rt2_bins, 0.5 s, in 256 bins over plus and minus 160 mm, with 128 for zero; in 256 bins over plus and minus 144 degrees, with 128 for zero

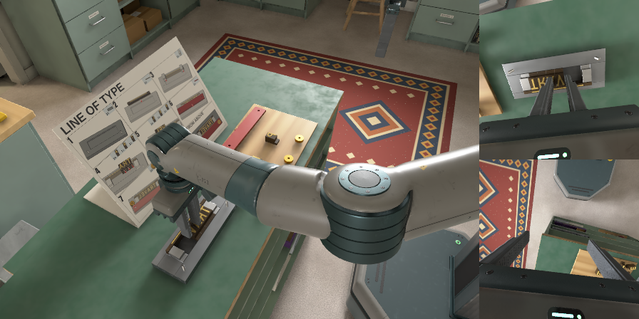R 425 -174 1095, 0 0 -100, 0 100 0, 128. L 732 433 898, 0 0 -100, 13 99 0, 26. Camera 450 789 1604, 27 -62 -74, -93 -37 -3

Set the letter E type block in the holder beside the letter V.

0 128 128 128 128 128 128 0 112 104 142 128 128 143 197
